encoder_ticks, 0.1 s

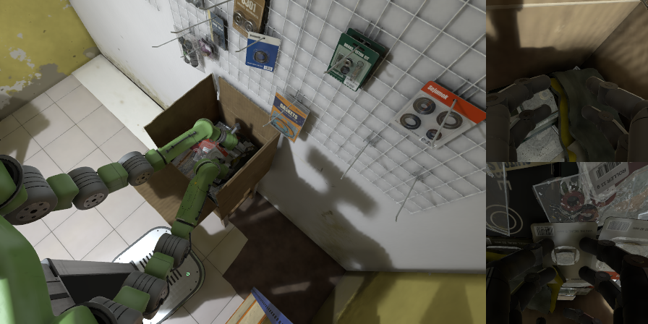R joints -30 22 14 58 151 79 90, 620 86 743, 44 13 -89, -17 98 6, 26, tips 18 -21 147, 18 21 147, -18 21 147, -18 -21 147. L joints 1 32 15 37 55 -61 75, 759 84 790, 56 -48 -68, -38 -87 31, 36, tips 18 27 146, 18 -25 147, -18 -26 146, -18 25 147. Torso joints 671. Camera 369 -281 1913, 27 26 -93, 75 -66 3
1704,2296,2207,2705,3764,2952,3068,26,18,-21,147,18,21,147,-18,21,147,-18,-21,147,2056,2412,2221,2472,2671,1356,2896,36,18,27,146,18,-25,147,-18,-26,146,-18,25,147,671

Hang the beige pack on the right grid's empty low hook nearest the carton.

1703,2298,2203,2699,3763,2945,3072,31,18,-21,147,18,25,149,-18,21,147,-18,-21,147,2053,2412,2231,2457,2658,1320,2941,40,18,28,146,18,-27,147,-18,-28,146,-18,27,147,670
